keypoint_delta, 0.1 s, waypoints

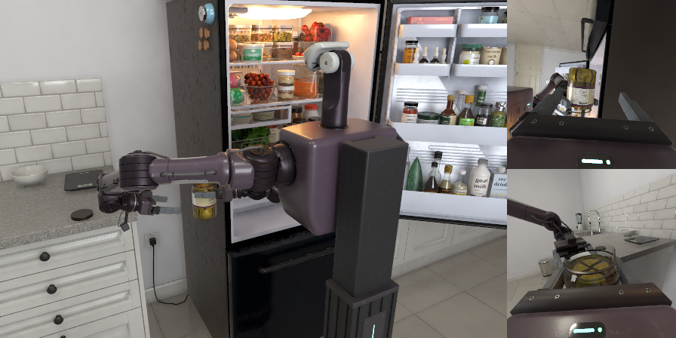R -198 538 1275, -100 0 -4, -4 0 100, 83. L -299 579 1235, 81 31 50, -54 2 84, 107. Camera 1572, 0 34 94, 100 0 0

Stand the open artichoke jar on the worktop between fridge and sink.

R500498500500501510501501491 L518504512523491489502494477
